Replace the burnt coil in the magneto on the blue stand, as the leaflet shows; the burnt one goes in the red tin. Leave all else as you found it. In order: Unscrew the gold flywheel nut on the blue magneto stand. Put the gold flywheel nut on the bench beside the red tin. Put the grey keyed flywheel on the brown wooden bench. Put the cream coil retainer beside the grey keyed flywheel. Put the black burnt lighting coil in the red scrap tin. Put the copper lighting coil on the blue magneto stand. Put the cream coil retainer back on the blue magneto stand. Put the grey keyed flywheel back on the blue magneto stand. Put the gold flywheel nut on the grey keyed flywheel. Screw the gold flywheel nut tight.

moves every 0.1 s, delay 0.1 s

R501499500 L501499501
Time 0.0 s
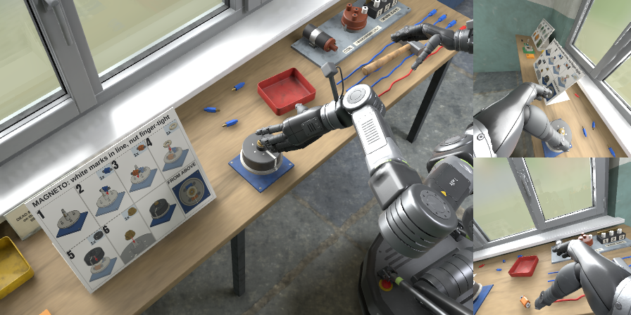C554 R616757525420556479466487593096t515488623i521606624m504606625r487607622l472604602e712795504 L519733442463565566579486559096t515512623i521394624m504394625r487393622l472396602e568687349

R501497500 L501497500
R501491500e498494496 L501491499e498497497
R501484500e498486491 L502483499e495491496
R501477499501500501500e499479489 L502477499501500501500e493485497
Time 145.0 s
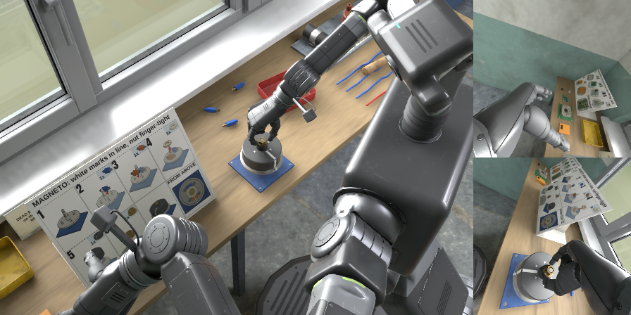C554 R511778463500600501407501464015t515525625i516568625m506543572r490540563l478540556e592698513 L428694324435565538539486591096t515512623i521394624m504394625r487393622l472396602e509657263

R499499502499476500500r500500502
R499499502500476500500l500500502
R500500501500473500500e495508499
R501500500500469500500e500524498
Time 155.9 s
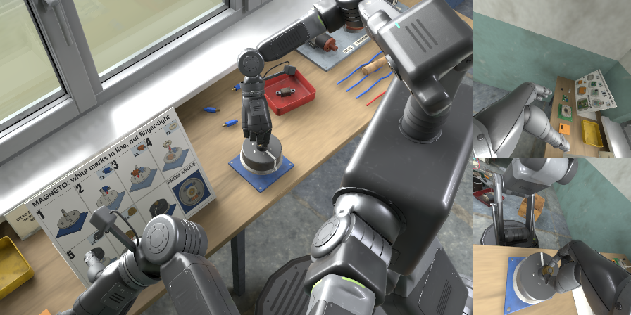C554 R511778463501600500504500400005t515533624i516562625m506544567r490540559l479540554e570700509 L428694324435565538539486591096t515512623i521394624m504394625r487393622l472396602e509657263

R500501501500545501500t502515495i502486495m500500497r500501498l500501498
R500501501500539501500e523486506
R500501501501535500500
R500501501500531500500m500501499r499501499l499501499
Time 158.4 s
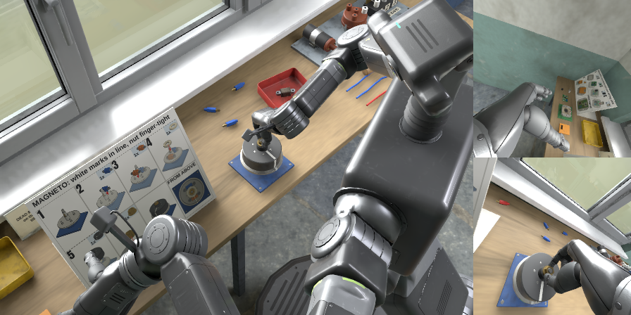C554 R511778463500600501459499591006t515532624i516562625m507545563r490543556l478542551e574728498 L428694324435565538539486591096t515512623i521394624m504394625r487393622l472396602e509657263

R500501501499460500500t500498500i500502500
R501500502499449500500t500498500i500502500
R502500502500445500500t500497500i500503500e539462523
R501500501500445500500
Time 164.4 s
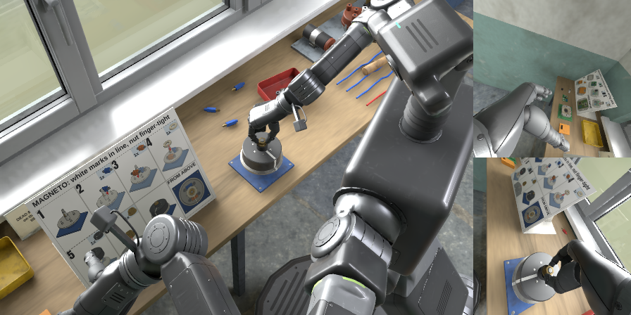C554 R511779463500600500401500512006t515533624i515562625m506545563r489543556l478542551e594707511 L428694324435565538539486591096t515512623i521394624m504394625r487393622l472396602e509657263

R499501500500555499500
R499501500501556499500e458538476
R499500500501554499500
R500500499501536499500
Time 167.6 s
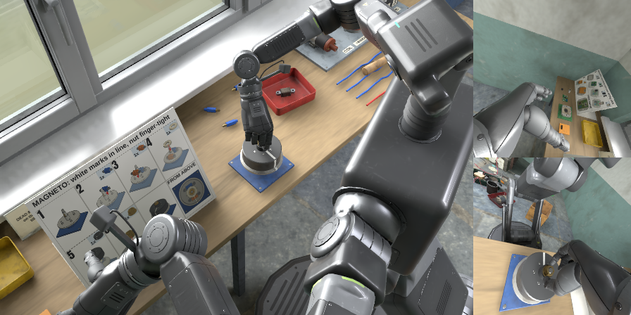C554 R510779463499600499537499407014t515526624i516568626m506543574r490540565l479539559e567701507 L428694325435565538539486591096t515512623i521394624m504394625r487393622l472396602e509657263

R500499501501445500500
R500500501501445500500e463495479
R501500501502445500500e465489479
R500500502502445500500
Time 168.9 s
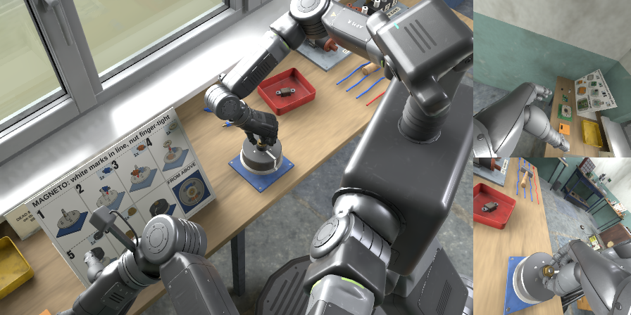C554 R510779463500600500599500515014t515527624i516568626m506543574r490540566l479539559e541696494 L427694324435565538539486591096t515512623i521394624m504394625r487393622l472396602e509657263

R501499501500502500500t500504500i500494500
R501499501500503500500t500503500i500500499
R500500501500507500500t500501500i500495499
R500500501500522500500t500505498i501492497m500500499r500500499l500500499
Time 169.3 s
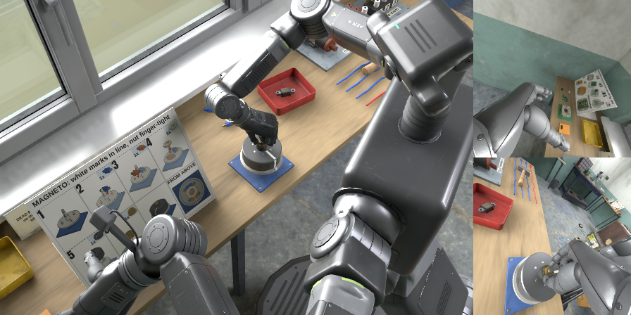C554 R510779463501600500599499511008t515530624i516565626m506543574r490540566l479539559e541696494 L428694324435565538539486591096t515512623i521394624m504394625r487393622l472396602e509657263

R501500501500538501500m500500497r500500497l500500498e515506511
R501501501500549501500t500506498i501492498l501500497
R500500501499554501500t501507499m500500497r500500497e529505519
R500500501499556500500t502508498i501491498m500500497r500500497l501501498
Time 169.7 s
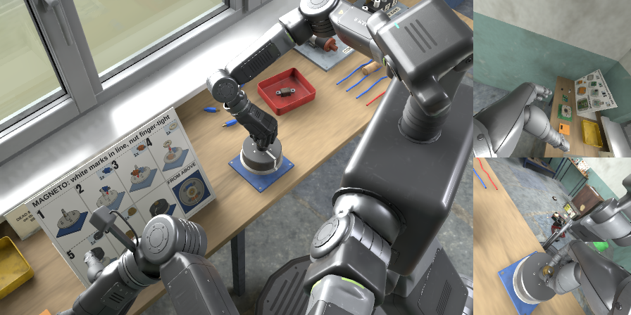C554 R511779463500600500589500454006t514531623i516562625m506543571r490540563l479539557e547698498 L428694324435565538539486591096t515512623i521394624m504394625r487393622l472396602e509657263

R500500501500556500500t502509498i501490497m500500497l500501498e539502521
R500501501500557501500t502510498i501489497m500500497r500500497l500500498
R500501501500556501500t502511497i501487496m500500497r500501498l500500498e546498519
R500501501500556501500t502512496i502487496m500500497r500501498l500501498
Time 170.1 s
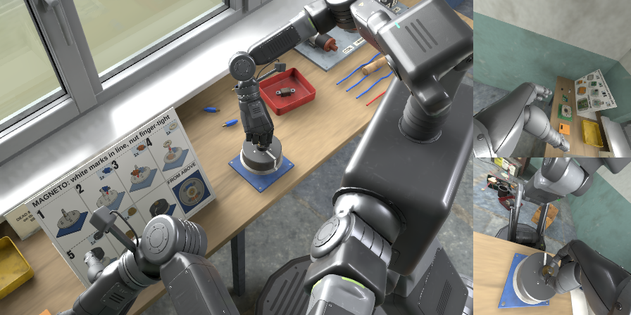C554 R511779463501600500526500404005t515532624i515561625m506543568r491540560l479540554e564699506 L428694324435565538539486591096t515512623i521394624m504394625r487393622l472396602e509657263

R500501501500555501500t502514495i503485495m500500497r499501498l500501498e544492513
R500501501499546501500
R500501501500538501500i502485495m500501498r499501498l500501498e521485506
R501501502501534501500
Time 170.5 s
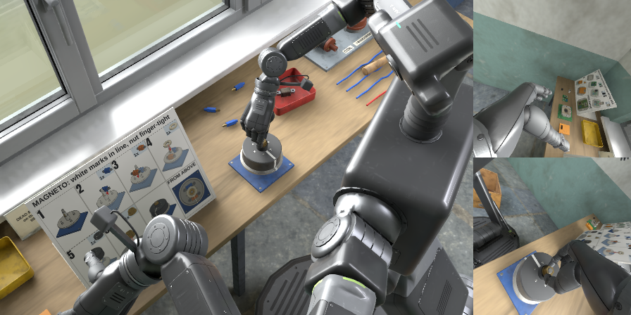C554 R510779463500600499455500411005t515532624i517561625m506544564r490541558l479541552e581697512 L428694324434565538539486591096t515512623i521394624m504394625r487393622l472396602e509657263

R501501501501531501500
R501501501500527500500t501514496m500501499r500501499
R501501501499525500500e515507501
R500501500500524500500e521524499
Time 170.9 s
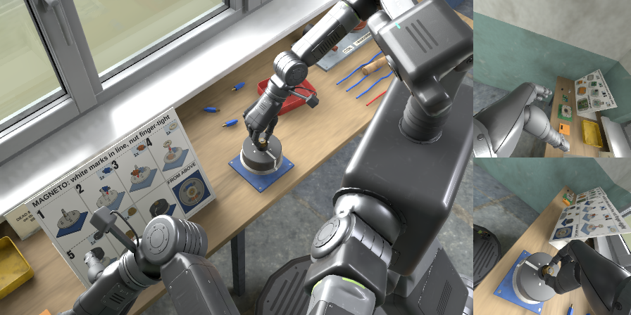C554 R511779463500600500421500438006t515532624i516561625m506545563r490542556l478542551e585691513 L428694324435565538539486591096t515512623i521394624m504394625r487393622l472396602e509657263

R501501500500527500500e521531496
R501501501500533499500e521535494
R501502501501539499500
R500501502501535500500
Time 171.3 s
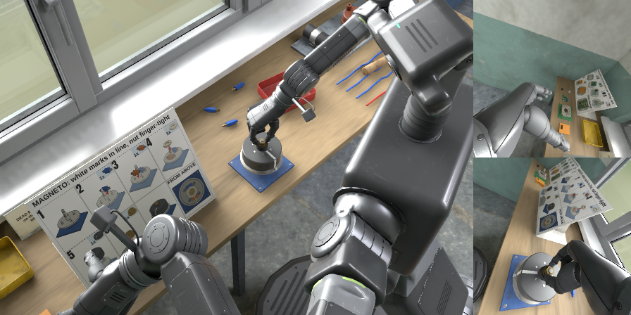C554 R511779463500600499403500477006t514532624i516561625m506545563r490543556l478542551e594702512 L428694324435565538539486591096t515512623i521394624m504394625r487393622l472396602e509657263

R500501501500519501500
R500501501500506500500
hold
hold
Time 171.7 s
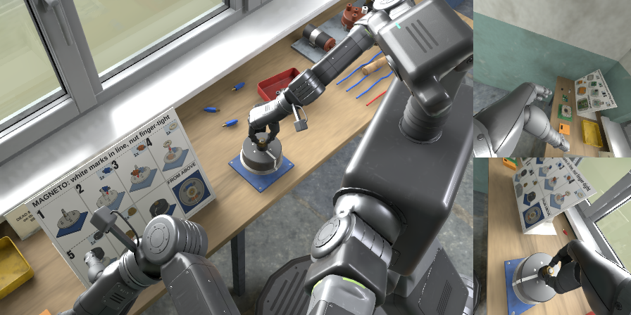C554 R510779463499600500400499502006t515532624i516561625m506545563r490543556l478542551e595709510 L428694324435565538539486591096t515512623i521394624m504394625r487393622l472396602e509657263

Rt503519493i503482493
Rt505532486i506469485m500499501r500500501l500500501
R500501501500501500500t506533485i507468484
R500501501500503500500t506534484i507467483
R501501501500512499500t506535483m500500501
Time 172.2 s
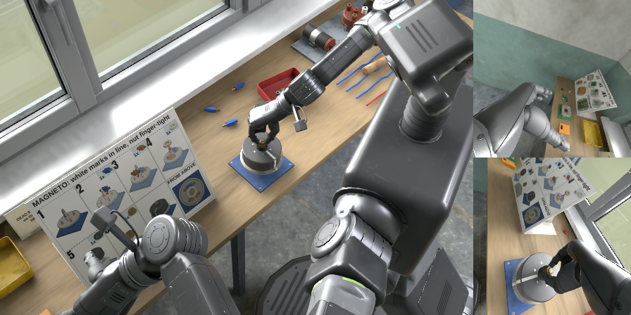C554 R510779463499600500400499503005t515532624i516560625m507544563r490543557l478542552e595709510 L428694324435565538539486591096t515512623i521394624m504394625r487393622l472396602e509657263

R500501501500522499500t505536482i507466482
R500501501500527500500
R500501501500527500500t505537481i507465480
R500501500500526499500t505538480i508464479
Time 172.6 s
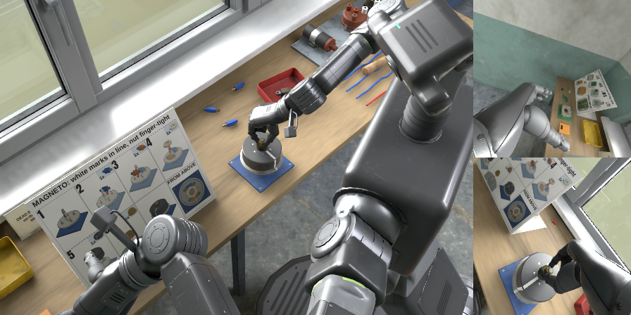C554 R511779463499600500406499534004t516533624i516560625m507544564r490543557l478542552e593715508 L428694324435565538539486591096t515512623i521394624m504394625r487393622l472396602e509657263

R500501500500525499500e481516491
R500501500500526499500t506540479i508462478m500501499r500500499
R500501501500526499500t507540478i509461477l501500499
R500501501500526500500t508541477i509461476
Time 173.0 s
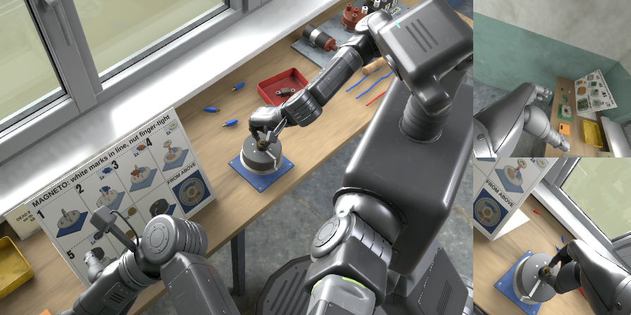C554 R510779463499600500425499566004t514533624i516560625m507545563r490543557l478542552e586722504 L428694324435565538539486591096t515512623i521394624m504394625r487393622l472396602e509657263

R501501501500526500500
R501501502500526499500e480516486
R501501502500526499500
R501501502500526499500
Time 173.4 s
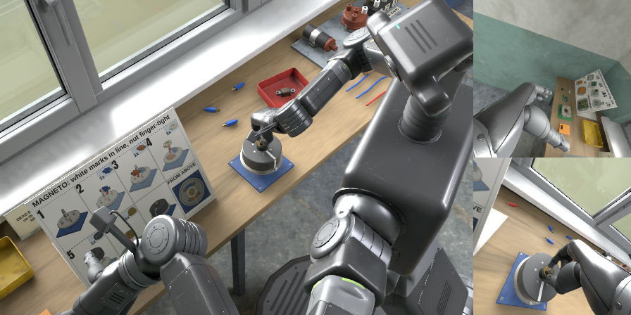C554 R510779463499600500454499589004t510533623i516560625m507545563r490542556l478542551e578729498 L428694324435565538539486591096t515512623i521394624m504394625r487393622l472396602e509657263

R502501501500525499500t515541477r500501499e475498492
R502501501500516499500e478487501
hold
hold
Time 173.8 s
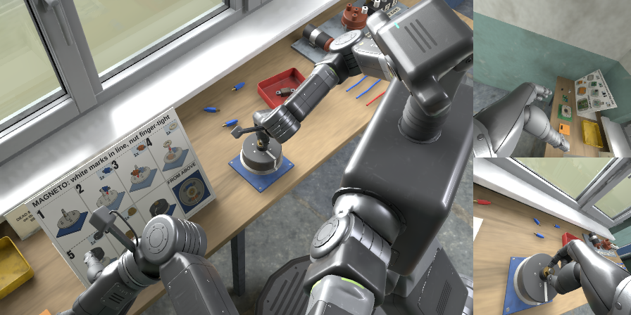C554 R510779463499600501480498598004t508534623i517559625m507545563r490543556l478542551e569730495 L427694324435565538539486591096t515512623i521394624m504394625r487393622l472396602e509657263

Rt518541477i508462477
hold
hold
R500500501500500500500t519541476
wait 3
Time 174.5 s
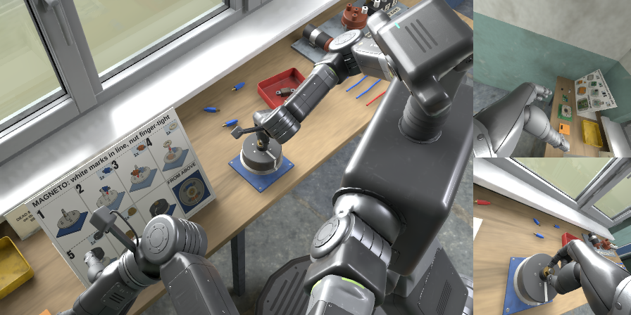C554 R510779463498600502480498598004t508534623i517560625m507545563r490543556l478542551e569730495 L428694324435565538539486591096t515512623i521394624m504394625r487393622l472396602e509657263

R501500501t514527489i504475489
R502500501499501499500t502505499i500495499
R502500501498501498500t500499500i500501500
Rt500499500i501501500
Rt500499500i500502500
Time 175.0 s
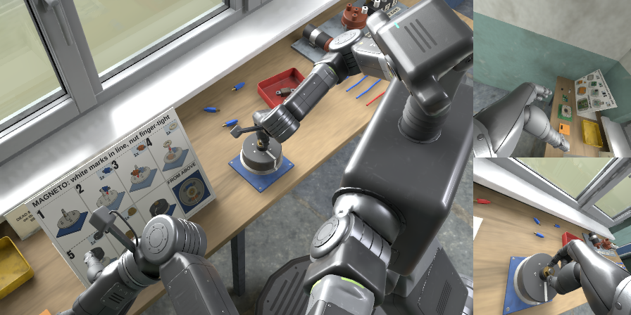C554 R510779463500600500480500598007t508532623i517562625m507545563r490543556l478542551e569729495 L427694324435565538539486591096t515512623i521394624m504394625r487393622l472396602e509657263

R502500501t501498500i500502500
Rt503491500i500507500m500499503r500498502l500499502
Rt505487501i499515500m500499506r500499504l500499503
Rt505485501i499519500r500498507l501497504
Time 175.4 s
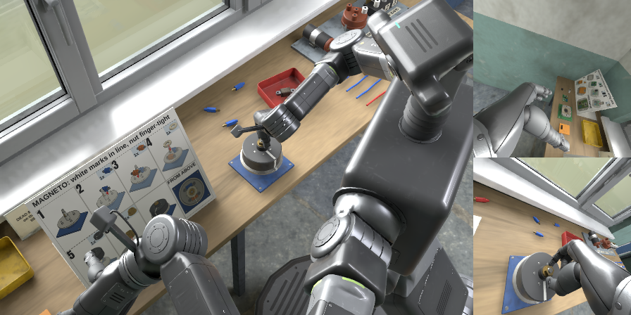C554 R511779463500600500481500598014t510526623i517567625m507545565r490542557l478541552e569729495 L428694324435565538539486591096t515512623i521394624m504394625r487393622l472396602e509657263

Rt504490501i499510500m500500506l501498505
Ri499502500m500500505r500500504l500500503
Rm500499505r500500502l500500503
Rr500500502
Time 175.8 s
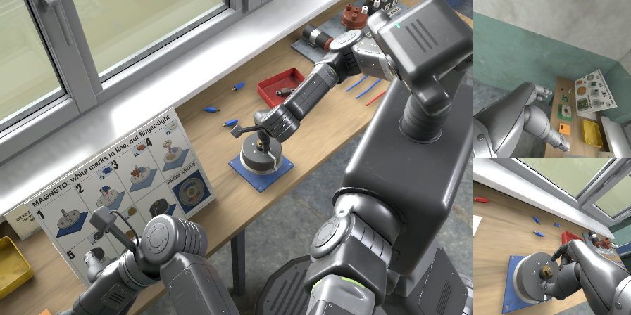C554 R511779463500600500481500598033t514514624i515580626m507544572r490541563l479539557e569730495 L428694324435565538539486591096t515512623i521394624m504394625r487393622l472396602e509657263

Rl500500502
Rr500500502l500500502
Rr500499501
R500496501e496494502
R500486501e488481508
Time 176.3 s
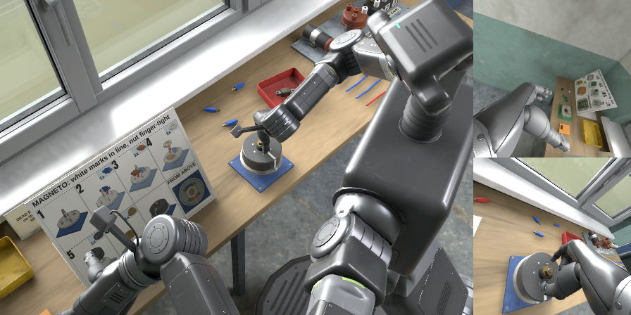C554 R511779463500600500481500598032t514514625i515579626m507543574r490540566l478539560e569730495 L428694324435565538539486591096t515512623i521394624m504394625r487393622l472396602e509657263

R501476502501498499500e485469513
R502468506502494497500e488463516
R504468513503486494500e496456519
R508477523505475490500e509452523
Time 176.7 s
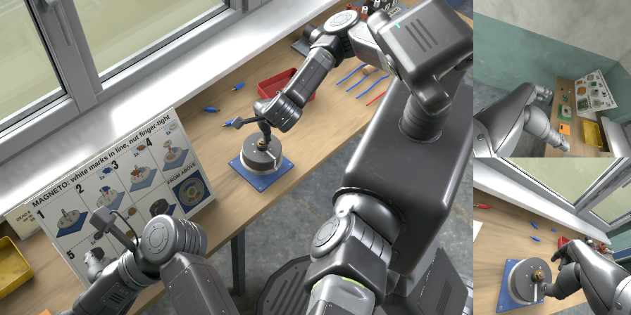C554 R511768464502600503474498597032t514514625i515579626m507543574r490540566l478539560e564718500 L427694324435565538539486591096t515512623i521394624m504394625r487393622l472396602e509657263

R512486531508468487500e523457523
R514491533510464486500e533467520
R514492532511464487500e537473516
R514493532512464489500e545480513
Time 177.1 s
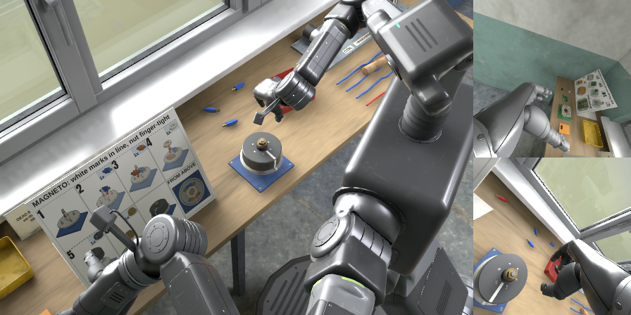C554 R517762477516597519433496574032t514514625i515579626m507543574r490540566l478539560e572701509 L428694325435565538539486591096t515512623i521394624m504394625r487393622l472396602e509657263

R515493532513463491500
R515494531514464492500
R515494529514467493500
R512495523511474495500
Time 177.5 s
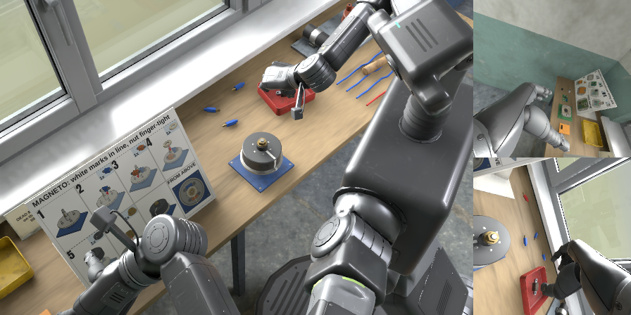C554 R523759491512588546404498529032t514514625i515579626m507543574r490540566l478539560e594693513 L428694324435565538539486591096t515512623i521394624m504394625r487393622l472396602e509657263

R508497516508483497500
R503499508504492498500
hold
hold
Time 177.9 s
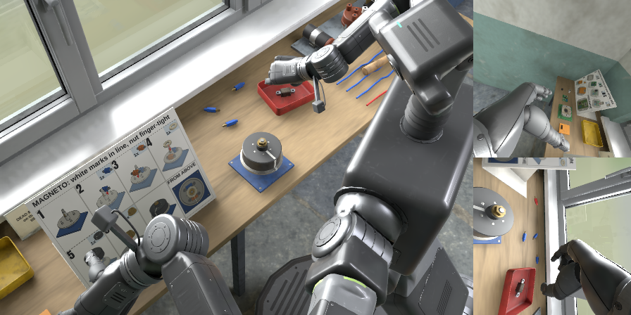C554 R526758497505583556400500508032t514514625i515579626m507543574r490540566l478539560e607690512 L428694324434565538539486591096t515512623i521394624m504394625r487393622l472396602e509657263

hold
hold
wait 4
R499500500
R499501501
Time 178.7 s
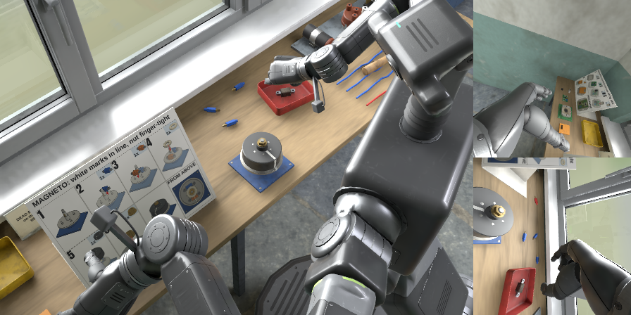C554 R525758497505583556400500508032t514514625i515579626m507543574r490540566l478539560e607690512 L428694324435565538539486591096t515512623i521394624m504394625r487393622l472396602e509657263

hold
hold
hold
hold
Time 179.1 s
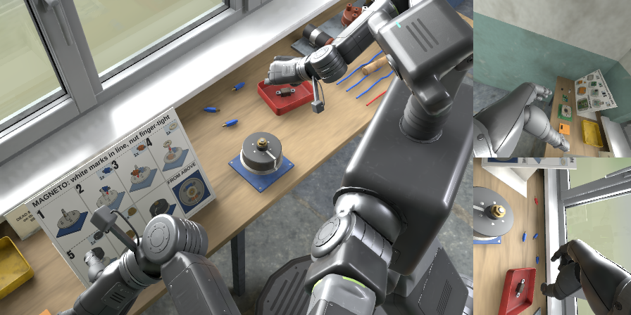C554 R525758497505583556400500508032t514514625i515579626m507543574r490540566l478539560e607690512 L428694324435565538539486591096t515512623i521394624m504394625r487393622l472396602e509657263

hold
hold
hold
hold
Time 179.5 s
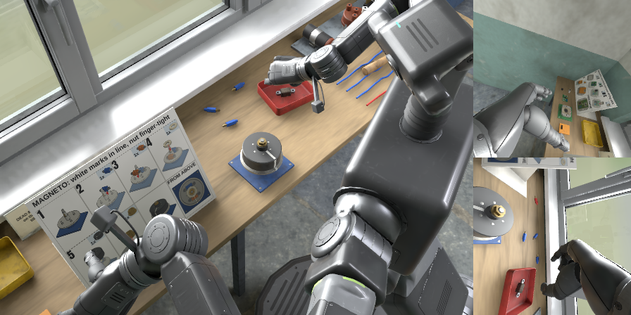C554 R525758497505583556400500508032t514514625i515579626m507543574r490540566l478539560e607690512 L428694324435565538539486591096t515512623i521394624m504394625r487393622l472396602e509657263

hold
hold
hold
hold
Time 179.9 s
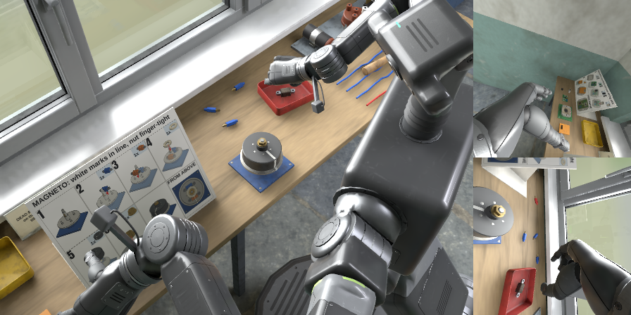C554 R525758497505583556400500508032t514514625i515579626m507543574r490540566l478539560e607690512 L428694324435565538539486591096t515512623i521394624m504394625r487393622l472396602e509657263

done
